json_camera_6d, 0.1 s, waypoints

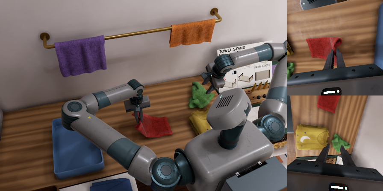R 343 -43 1445, -9 40 91, -25 -90 37, 46. L -24 137 1481, 7 67 74, -96 24 -12, 11. Base. Camera 2099, 0 -68 -73
{"right": {"position": [0.343, -0.043, 1.445], "rotation": [-0.965, 0.193, -0.180, -0.248, -0.896, 0.368], "gripper": 0.046}, "left": {"position": [-0.024, 0.137, 1.481], "rotation": [0.257, 0.707, -0.660, -0.964, 0.238, -0.120], "gripper": 0.011}, "base": [0.000, 0.000, 0.000]}

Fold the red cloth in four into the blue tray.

{"right": {"position": [0.343, -0.043, 1.446], "rotation": [-0.964, 0.193, -0.180, -0.248, -0.896, 0.368], "gripper": 0.046}, "left": {"position": [-0.017, 0.116, 1.460], "rotation": [0.256, 0.704, -0.662, -0.964, 0.235, -0.123], "gripper": 0.008}, "base": [0.000, 0.000, 0.000]}
